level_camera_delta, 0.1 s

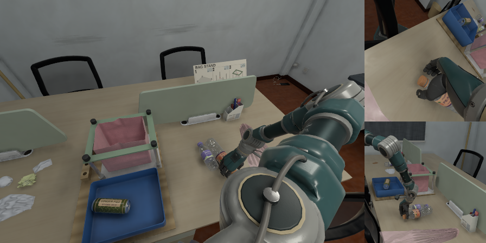R 251 726 369, 18 98 10, -87 21 -45, 56, tips 15 11 124, 21 82 125, 4 82 125, -12 83 122, -28 85 109. Base. Head -50 45. Camera 1514, 0 71 70, 100 0 0

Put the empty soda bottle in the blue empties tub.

R501500500500500500491t500505500i500495500m500495500r499496500l500497500 B500500500 E500500
